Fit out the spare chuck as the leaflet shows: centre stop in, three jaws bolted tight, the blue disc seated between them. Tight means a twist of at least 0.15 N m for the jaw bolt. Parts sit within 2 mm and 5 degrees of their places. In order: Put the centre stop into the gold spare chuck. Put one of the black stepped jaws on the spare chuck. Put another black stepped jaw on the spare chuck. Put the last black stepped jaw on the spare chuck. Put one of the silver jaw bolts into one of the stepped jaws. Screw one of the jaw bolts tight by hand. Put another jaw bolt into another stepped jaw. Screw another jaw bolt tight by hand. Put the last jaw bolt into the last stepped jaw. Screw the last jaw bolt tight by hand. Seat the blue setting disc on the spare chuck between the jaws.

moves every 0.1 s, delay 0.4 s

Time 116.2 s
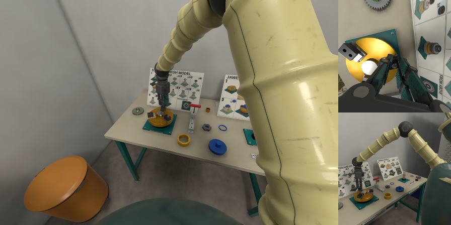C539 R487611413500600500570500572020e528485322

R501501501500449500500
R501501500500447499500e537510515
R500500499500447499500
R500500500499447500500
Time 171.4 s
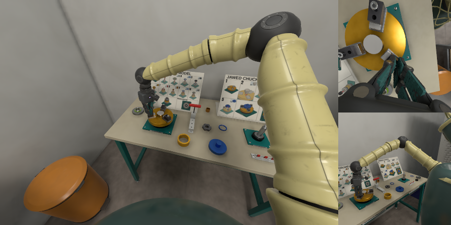C539 R465612390500600500419500441006e566509344

R500499500500553499500
R500499500500554500500e473478481
R500499500501553500500e472479481
R500499500501553500500
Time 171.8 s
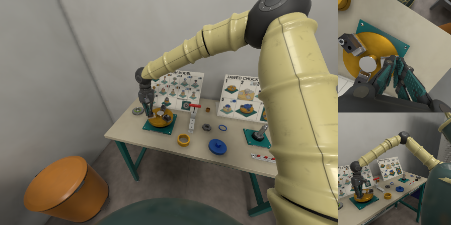C539 R465612390499600500404499527006e555497336

R500499500500553500500e467481479
R500499500500554500500e467485479
R500498500501553500500
R500498500501548500500e467489479
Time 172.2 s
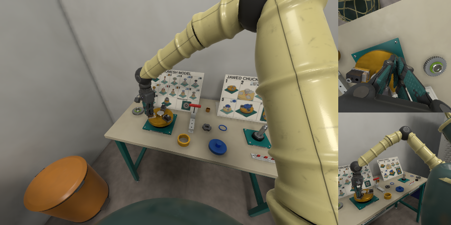C539 R465613390500600500444500583006e546490330

R500498500500529500500
hold
hold
R500498500500500499514
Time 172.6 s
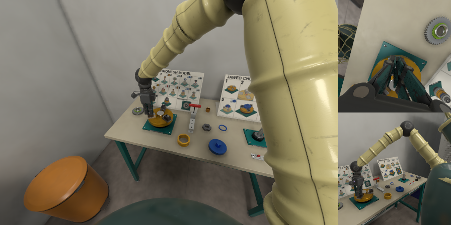C539 R465613390500600500521500598006e531482320

hold
hold
hold
hold
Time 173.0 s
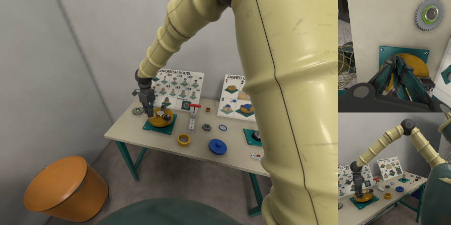C539 R465613390500600500545500589006e527481317

R500501500500486500500
R500501500500464500500e525507516
R501501500500451500500
R501500500500447500500e536515522
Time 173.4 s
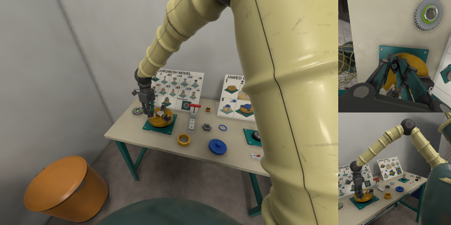C539 R465612390500600500545500589021e526481317

R499500499500446500500
R499500500499447500500e533520522
R500501500499447500500
R501501501500447500500e530522520
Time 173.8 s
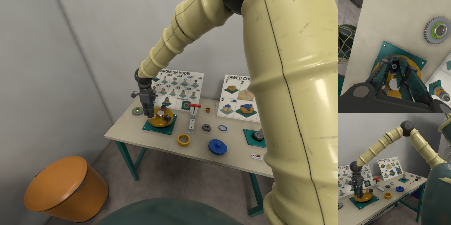C539 R465613390500600500502500600021e535484322

R500501500500447500500
R500501500500447500500e525524518
R500501500500447500500
R500501500500447500500e521525516
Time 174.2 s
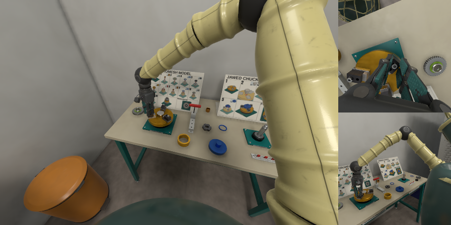C539 R465612390500600500429500570021e549492331

R500501500499447499500e520526516
R499501500499447499500
R499501500500447500500e516523512
R499502499500447500500
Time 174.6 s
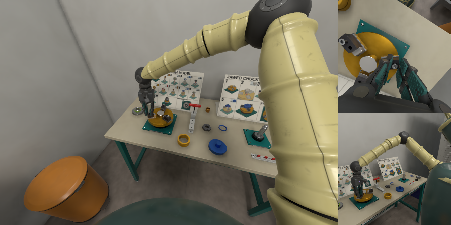C539 R465612390500600500400500497020e560501339

R501502499500447500500e514524511
R500502499500446500500
R500502500499446500500e511522509
R500502500499447499500e509523509
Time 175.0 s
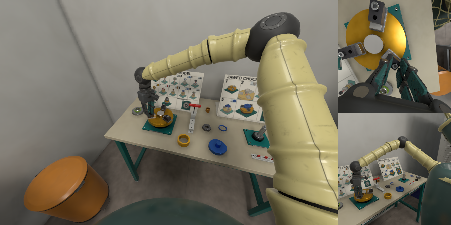C539 R465612390500600500432500426021e568512345

R500502500500447500500
R500502499500447500500e508519507
R500502499500447500500
R500502501500446500500e506518506
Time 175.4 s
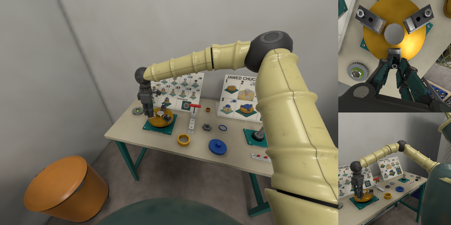C539 R465612390500600500507500400020e573521349

R500502500500446500500e505521507
R499502500500447500500
R499502500500461500500e502513504
R500502500500482500479
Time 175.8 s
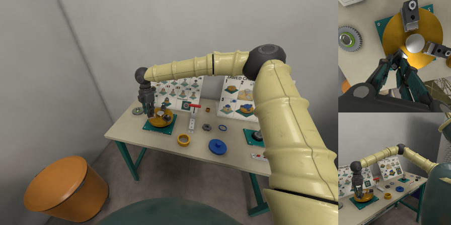C539 R465612390500600500576500435021e577529352

hold
hold
hold
hold
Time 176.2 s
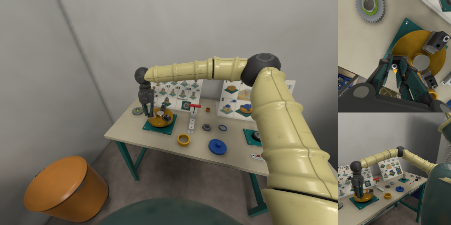C539 R465612390500600500600500502021e578536354

R500501500500514500500
R500501500500535500500e497489497
R500501500500549500500e495486496
R500501500500553500500e495484495
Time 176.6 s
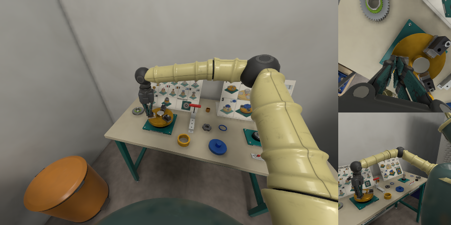C539 R465612390500600501600500506007e579537354

R500501500500553500500e494483495
R500501500500553500500e493482494
R500501500500553500500e493482494
R500501500500553500500
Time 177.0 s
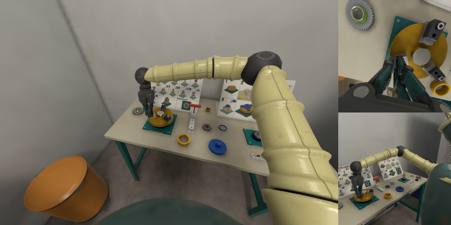C539 R465612390500600500593500464006e578533353

R500501500500553500500e491480492
R500501500501554500500e491481492
R500501500500555500500
R500501500500555500500e487477490
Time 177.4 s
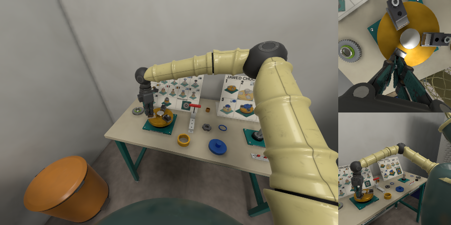C539 R465612390500600500540500408006e575526351

R500501500500555500500e487478489
R500501500500555500500e484477488
R500501500500555500500e483476487
R500501500501555500500e481475486
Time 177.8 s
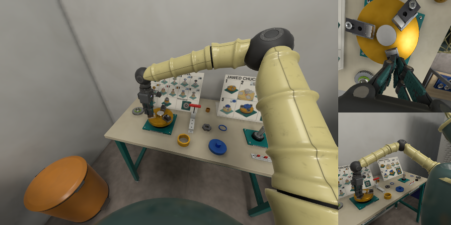C539 R465612390500600500462500408006e571517347

R500501500501555499500
R500501500500555500500e477476484
R500500500500555500500e477478484
R500500500500555500500
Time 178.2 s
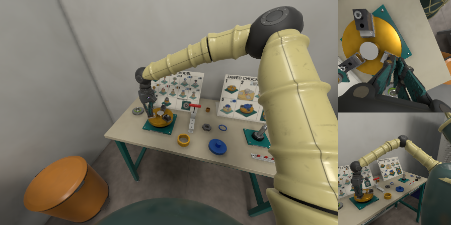C539 R465612390499600500406499466006e564507342

R500500500501556500500e471477481
R500500500501556500500
R500500500500556500500e467480479
R500500500500556499500
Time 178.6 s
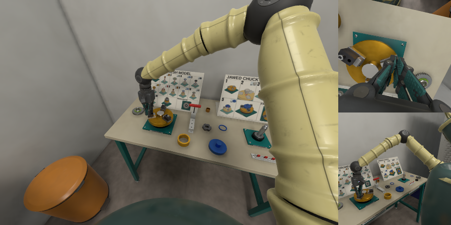C539 R465612390500600500416500554007e552494333

R500500500500550500500e467485479
R500500500501528500500
R500500500500510500500
hold
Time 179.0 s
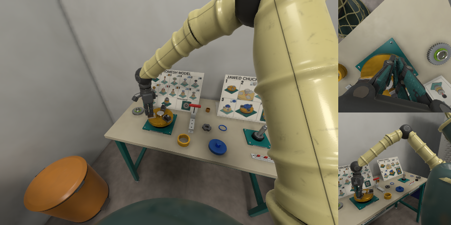C539 R465613390500600500472500596006e542488327

hold
R500500500500501500520
hold
hold
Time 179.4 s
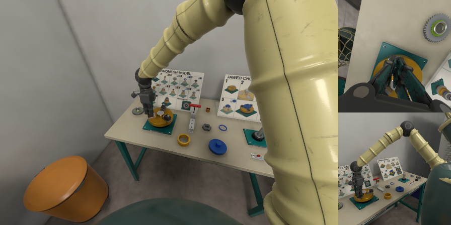C539 R465613390500600500517500599006e534483322

hold
hold
hold
hold
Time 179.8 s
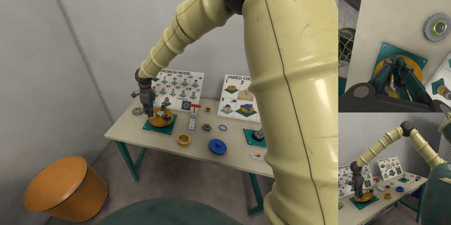C539 R465613390500600500518500598010e534483322

hold
hold
hold
R500492500
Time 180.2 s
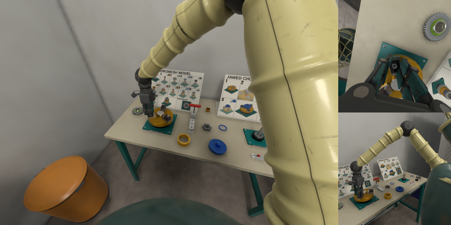C539 R465612390500600500518500598025e534483322

R502483499500500500524e507493494
R513476493e517486488
R526477487500499500500e526481483
R538483483e532480481
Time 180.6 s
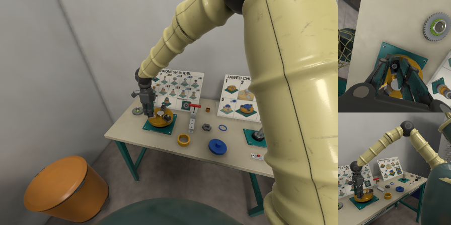C539 R465612390500600500519500598026e534483322

R545493479500499500500e535482482
R547500478e536485482
R548502477499498499500e535487482
R548502477e534489482
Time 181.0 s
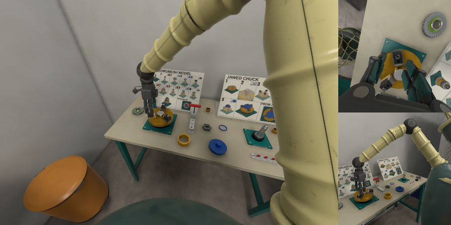C539 R471604387500600500518500598050e540478316

R548502477e534489481
R548503478500499500500e534490481
R548503478e534492480
R547502477e534493479
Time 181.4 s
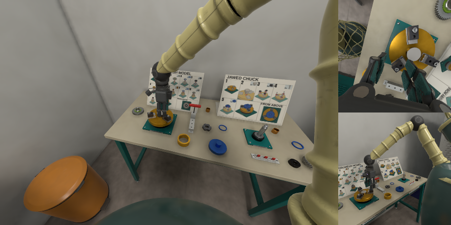C539 R491603378500600500516500599050e555471308

R547502477499499499500e533494478
R547502478e533495477
R548503478500499499500e533497476
R548503478e533498475
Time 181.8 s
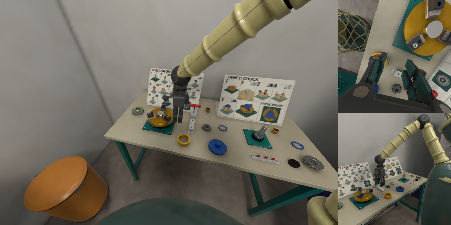C539 R512604368499600501515499599050e571466299

R547503478499499499500e532499474
R547505478499499499500e531500474
R547508478500499499500e530502476
R544515479500499499500e526503482
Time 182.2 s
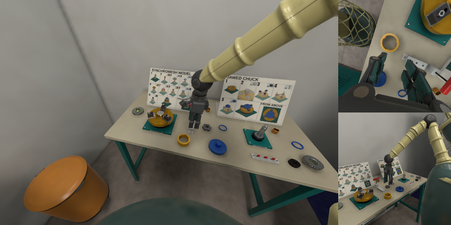C539 R532605358499600501514499599050e586464289

R539521482e519505491
R526523489
R512521495
R503513499500499499500
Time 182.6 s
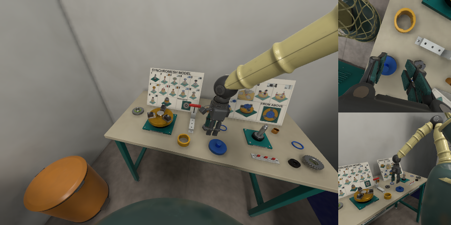C539 R553607348499600501512500599050e601465278

R500504500
R500500500
hold
hold
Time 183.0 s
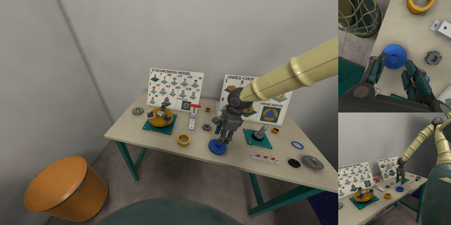C539 R565617343499600500511500599050e606467277

hold
hold
R500509499
R500518499
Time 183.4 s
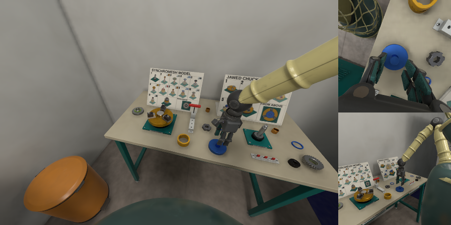C539 R565618343500600500511500599050e605467278

R499522500e492506521
R499520500
R500517499
R500513499500500500500
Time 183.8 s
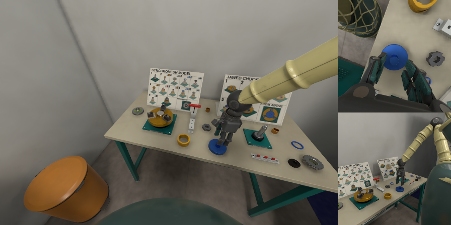C539 R565619343500600501511499599050e605467280

R499507500
hold
hold
R500500499500500500460
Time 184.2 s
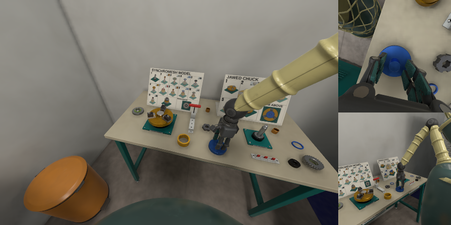C539 R565628342500600500511500599050e601469288

R500500500500500500460
R500500500500500500460
R500500500500500500464
hold
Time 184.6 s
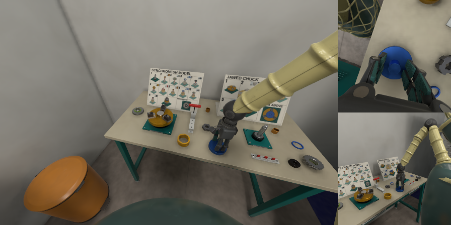C539 R565630342500600500511500599050e599470290

hold
hold
hold
hold
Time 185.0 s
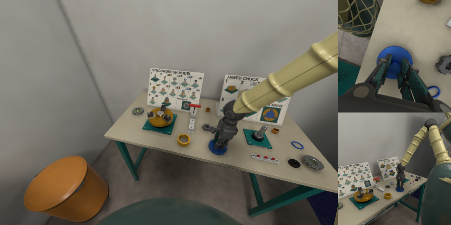C539 R565630342500600500511500599025e600470290

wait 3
R500489500
R499477500e512494478
R496465502500501500500e515492470
R491457505500502500500e511491469
R482456511e503492476
R473460517500501500500e494493488
R466467522500502500500e485495501
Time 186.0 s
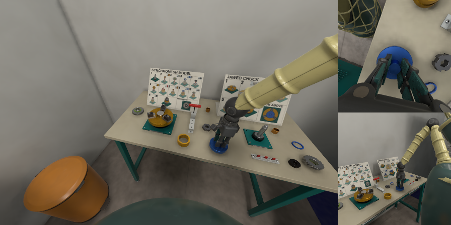C539 R564624342500600500511500599025e602469286

R462473524500503500500e480495510
R459479525e476497517
R458483526500502501500e473498520
R457486527501502501500e471500522
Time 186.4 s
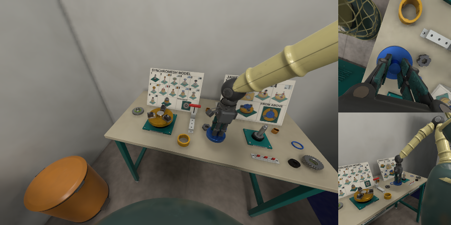C539 R556607348500600500513500599025e603465276

R456488528501502500500e470502523
R456491528500502500500e469504525
R456493527500502501500e468505525
R456494528501502501500e468505524
